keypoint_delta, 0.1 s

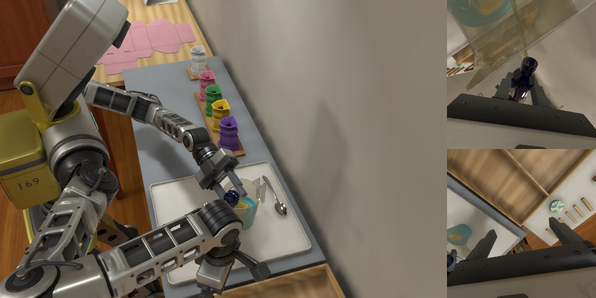R -3 755 387, 0 100 0, -34 0 -94, 110. L 35 782 629, 50 17 -85, 64 -73 24, 37. Base. Camera 1806, 0 70 72, 100 -1 0

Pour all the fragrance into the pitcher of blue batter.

R500500500 L504498505498506501505483499 B500500500
